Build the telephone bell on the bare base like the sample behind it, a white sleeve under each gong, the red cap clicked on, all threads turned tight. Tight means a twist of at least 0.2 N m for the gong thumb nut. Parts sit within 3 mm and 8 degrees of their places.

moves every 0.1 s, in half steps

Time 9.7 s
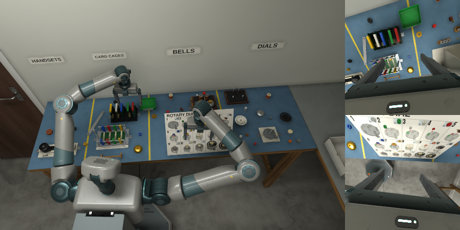C555 R529794410500600500600500498128e579760351 L426801477500600500600500498128e353748434

R497498497 L497498497
R497496497 L497496497
R497488497e500490503 L497490497e504494502
R497478497e500480503 L499480498e504484502
R497466497e500468503 L499468498e504472502
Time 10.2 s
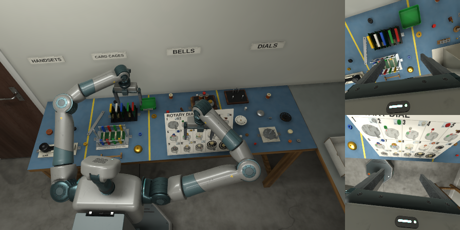C555 R529792410500600500600500498128e579759351 L426799477500600500600500498128e353747434

R497458497e500458503 L497458497e504462502
R497448497e500450503 L497446497e504452502
R499438498e498440504 L497436497e506446501
R497428497e495436504 L497428497e507440499
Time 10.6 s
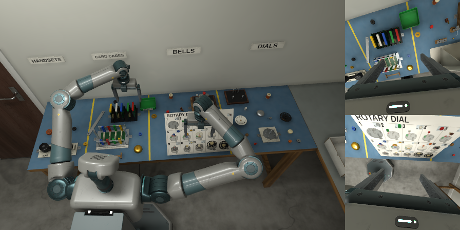C555 R529783410500600500600500498128e579751351 L426790477500600500600500498128e353739434

R497432497e497438503 L497432497e507442499
R496438498e498442504 L496438498e506446501
R496442498e500444503 L496444498e504448502
R497444500e500444503 L497444500e504448502
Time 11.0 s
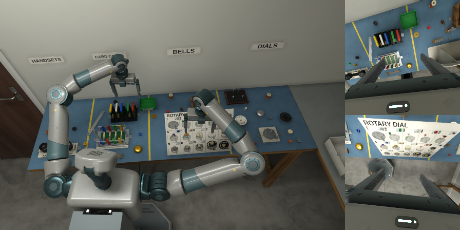C555 R529773410500600500600500498128e579741351 L426780477500600500600500498128e353729434

R499442498e500444503 L497442497e504446502
R497440497e500444503 L497440497e504446502
R497440497e500442503 L497440497e506446501
R497442497e500444503 L497442497e504448502
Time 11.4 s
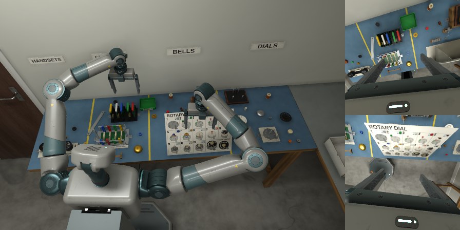C555 R529763410500600500600500498128e579732351 L426770477500600500600500498128e353720434

R497442497e498444501 L497442497e504446502
R497440497e500442503 L497442497e506446501
R497442497e500444503 L497444497e504448502
R497442497e500444503 L497442497e504448502
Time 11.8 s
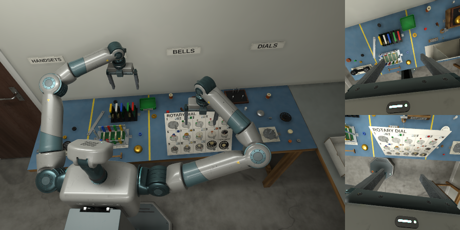C555 R529754410500600500600500498128e579722351 L426761477500600500600500498128e353710434

R497442497e500444503 L497442497e504448502
R497442497e500442503 L496442498e504446502
R497440497e500442503 L496440498e506444501
R497442497e500442503 L497442497e506446501
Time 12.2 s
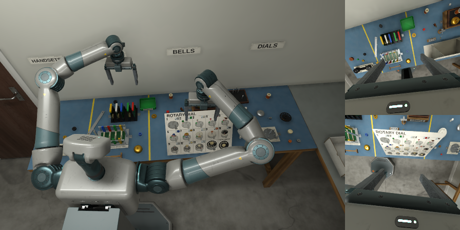C555 R529744410500600500600500498128e579713351 L426751477500600500600500498128e353701434

R496442498e500442503 L497442497e506446501
R496442498e500444503 L497444497e505448503
R497442497e500442503 L497442497e504448502
R497442497e500444503 L497442497e504448502
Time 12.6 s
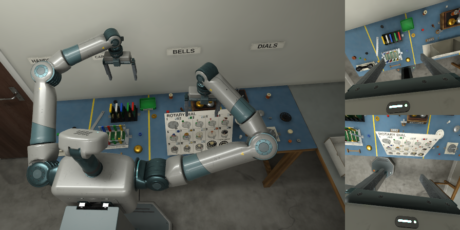C555 R529735410500600500600500498128e579704351 L426742477500600500600500498128e353692434

R497442497e500444503 L497444497e504448502
R497448497e500446503 L497448497e504450502
R497456497e501452502 L497456497e503454503
R497466497e501462502 L497466497e503464503
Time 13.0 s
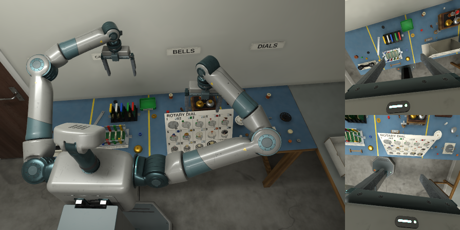C555 R529728410500600500600500498128e579695351 L426735477500600500600500498128e353683434

R497476497 L497478497
hold
hold
hold
hold
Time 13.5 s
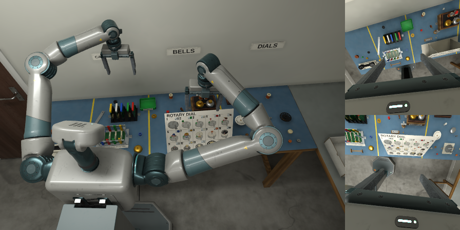C555 R529725410500600500600500498128e579692351 L426733477500600500600500498128e353680434

hold
B500499500
B502494501
R497498497 B504487502
B505480502
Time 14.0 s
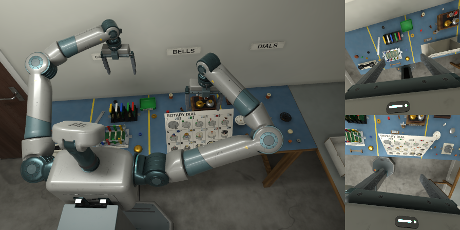C555 R529725411500600500600500498128e581692352 L426732477500600500600500498128e355680435

R506502501 L506500501 B507473503
B509467504
B511461505
B512455505
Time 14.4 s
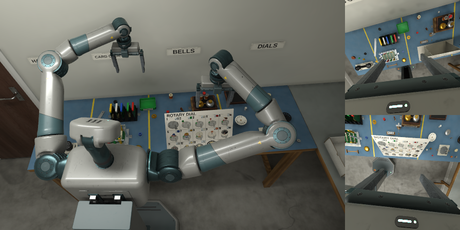C555 R544725416500600500600500499128e595692357 L440732481500600500600500499128e368680438

B514450506
B515447507
B516444507
B517441507
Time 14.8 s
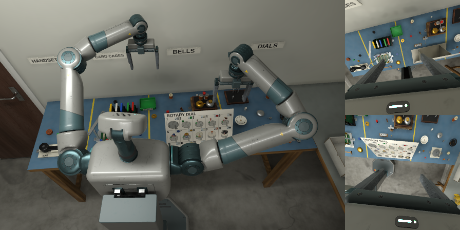C555 R564725424500600500600500501128e616692367 L459732487500600500600500501128e388680442

B517438507
B517437507
B517437508
B517439508
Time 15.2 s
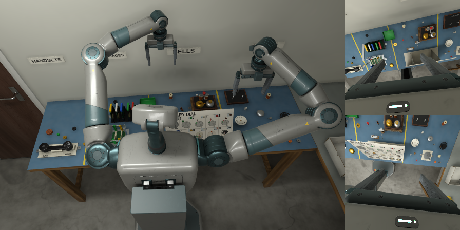C555 R589725435500600500600500504128e642692378 L482732495500600500600500504128e412680449

B517440507
B516442507
B515445507
B514449506
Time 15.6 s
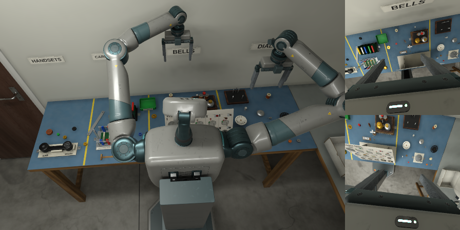C555 R609725444500600500600500506128e666692390 L501732502500600500600500506128e434680455

B513453505
B512459505
B510465505
B508471504
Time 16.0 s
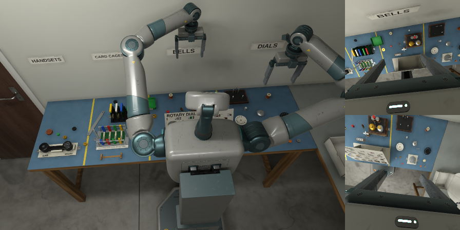C555 R628726453499600500600501507128e683692398 L519732509500600500600500507128e450680460

B506477503
B505484502
B503491501
hold
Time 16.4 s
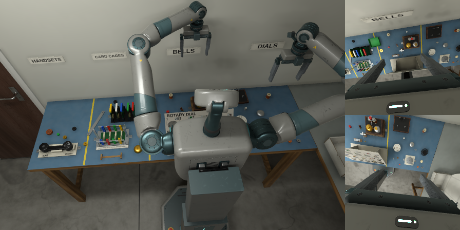C555 R635725456500600500600500508128e690692402 L525732512500600500600500508128e456680462

hold
hold
hold
hold
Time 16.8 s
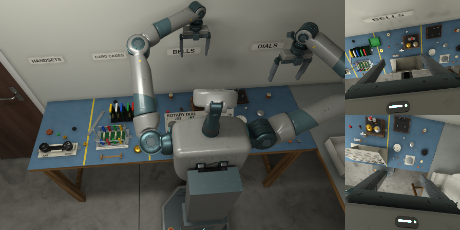C555 R634725456500600500600500508128e690692402 L524732512500600500600500508128e457680462

hold
hold
hold
hold
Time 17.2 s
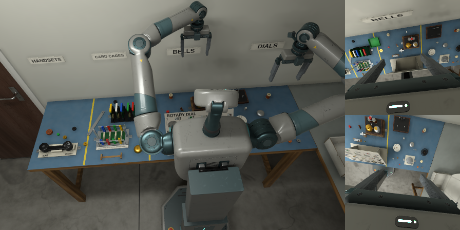C555 R635725456500600500600500508128e690692402 L525732512500600500600500508128e457680462

R493514508500500500460
R493534521500500500460e502522524
R493564542500500500460e503540542
R491586559500500500460
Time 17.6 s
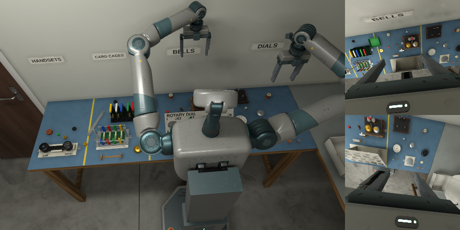C555 R634730459500600500600500508083e690695405 L525732512500600500600500508128e457680462

R487602570500500500460
R485608574500500500480
R482610573e489514544 L496498495
R484612572503500500500e485510545
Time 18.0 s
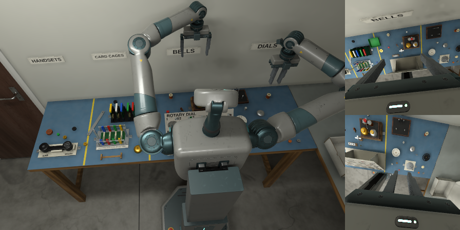C555 R632745470500600498600500508034e689699412 L525733512500600500600500508128e457680462

R485612574
R486612575
R486614575e480528562
R486616572
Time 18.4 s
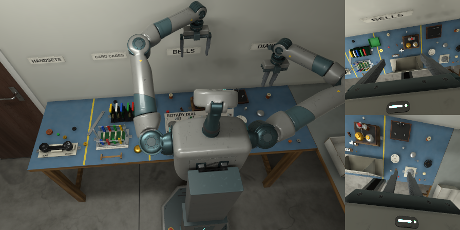C555 R630764482500600499600500508034e686701421 L525732512500600500600500508128e457680462

R487618567
R487620564
R488622558e476542560
R489624553e473552563
